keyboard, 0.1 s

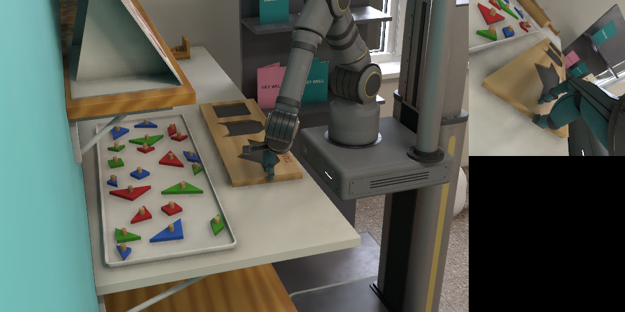R 68 710 1353, -1 99 11, -5 -11 99, 28, tips 14 18 104, 21 49 107, 7 68 105. Base. Camera 736, -1 44 90, 100 3 0

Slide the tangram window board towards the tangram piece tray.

> r5 w2 thumb 0 -1 0 middle 0 1 0
